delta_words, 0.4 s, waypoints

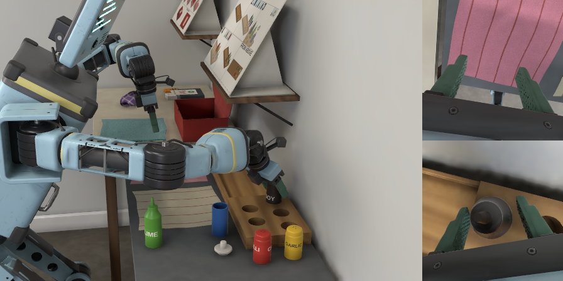R 194 726 1520, 45 82 35, 61 0 -79, 62. L -186 651 1859, 17 98 4, 17 1 -99, 66. Base. Camera 798, 0 35 93, 100 -1 0

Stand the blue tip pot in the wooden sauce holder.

R left 55 up 56 near 46 ccw 12 L right 0 B500500500
